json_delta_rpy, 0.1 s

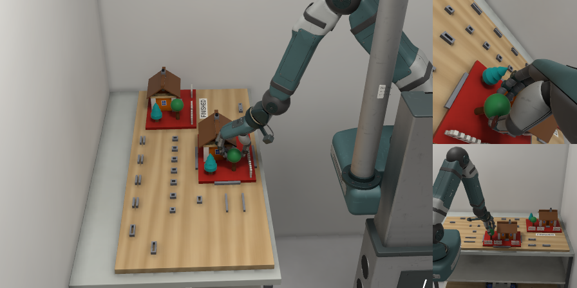R 269 446 94, 18 -3 -98, 22 98 1, 34, tips 13 21 124, 24 70 125, 6 70 125. Base. Camera -1079 539 1118, 81 -3 -59, -4 -100 -1

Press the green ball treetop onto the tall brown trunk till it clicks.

{"arm": {"position": {"x": 0.0, "y": 0.4, "z": 1.6}, "grip": 0.20, "index": {"index_x": 0.4, "index_y": 1.3, "index_z": 0.2}}}
